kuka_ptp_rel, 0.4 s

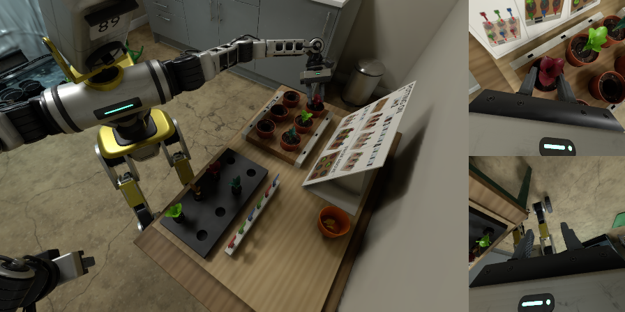R joints 119 42 -123 95 -55 90 46, 403 -220 174, -34 2 -94, -6 -100 0, 54. L joints 114 122 -102 58 -65 85 -84, 164 709 105, 61 -20 -76, -32 -95 -1, 39. Torso joints 334. Base. Camera 669 50 748, -52 28 -81, 48 88 0

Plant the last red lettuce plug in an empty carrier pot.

R: PTP_REL {A1 -0.09, A2 -0.07, A3 -0.02, A4 -0.09, A5 -0.02, A6 -0.04, A7 -0.03}
L: PTP_REL {A1 -5.66, A2 -0.89, A3 13.33, A4 -3.98, A5 -2.37, A6 9.32, A7 0.48}
